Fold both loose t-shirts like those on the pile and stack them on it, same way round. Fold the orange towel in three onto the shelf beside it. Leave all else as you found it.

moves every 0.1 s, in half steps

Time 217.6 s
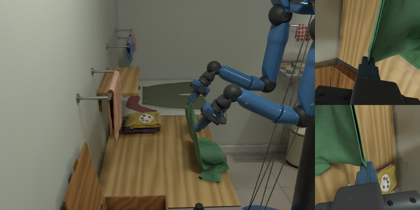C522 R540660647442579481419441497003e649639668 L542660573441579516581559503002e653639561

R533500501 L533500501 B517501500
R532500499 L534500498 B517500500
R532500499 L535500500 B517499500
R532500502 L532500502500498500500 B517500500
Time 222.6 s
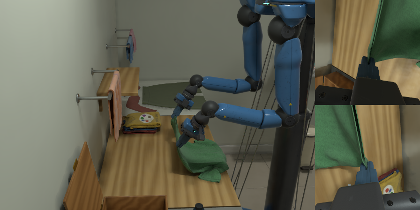C522 R520679647446582481417445497003e630638669 L523679573445582516583555503002e633638559

R456544501501500497500 L456544501498500497500
R456544501500500496500 L455546499500500496500
R453544500 L452546498
R453546500501500497500 L452546498501500497500
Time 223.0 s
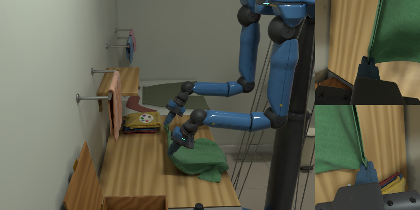C522 R510690647449584481415447498003e618639668 L513689573448584516585553502002e622639559

R453546500501500497500 L454546497500500496500
R455546499500500496500 L455546499
R455546499500500496500 L455544499501500497500
R455542499501500497500 L455542499500500496500
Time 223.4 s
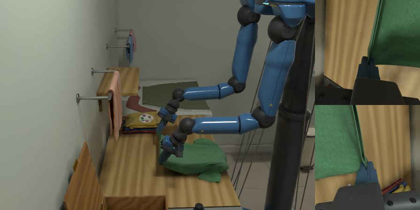C522 R498702647451585481414450497003e606638666 L501701573450585516586550502002e609638560

R456540501501500497500 L457542498
R458538500501500497500 L457538498499500498500
R460534499501500497500 L458534497501500497500
R460528499501500497500 L460530499500500496500
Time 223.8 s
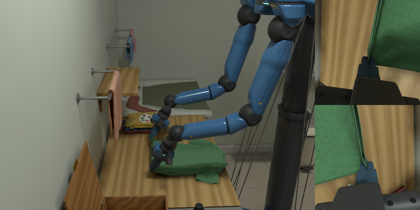C522 R489710647453586481413452497003e593636665 L491710572452586516587548502002e596636560

R461524500500502496500 L461526498
R462522499 L462522499501500497500
R465518500501500497500 L464518498500500496500
R468514498500500496500 L467514499
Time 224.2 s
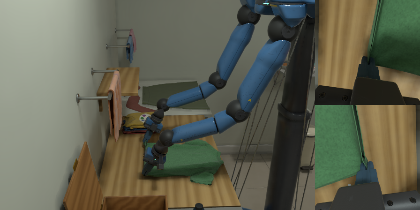C522 R480716647455587481411454498003e579631664 L482716572454587516589546502002e582631561

R469512500500500496500 L469512500500498496500
R472510500501500497500 L474510499
R478508499501500497500 L478508499501500497500
R488504500 L488504500
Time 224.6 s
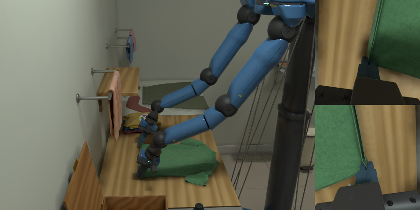C522 R474718646457588481410456498003e568625663 L476718572456588516590544503002e570625561

hold
hold
hold
hold
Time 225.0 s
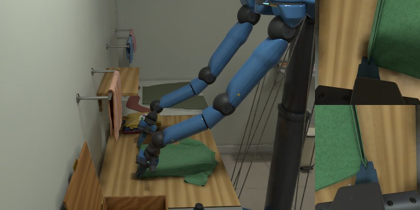C522 R474718646457588481410456498003e567625663 L476718572456588516590544503002e569624561

hold
hold
hold
R500498500e507512500 L502498499e509512499
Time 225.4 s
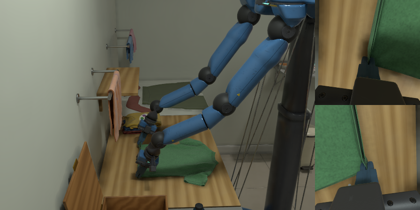C522 R474718646457588481410456498003e567625663 L476718572456588516590544503002e569624561

Re514524501 Le516524500
Re517532501 Le518532499
Re519534500 Le516534500
Re520538502 L500498500e519538500
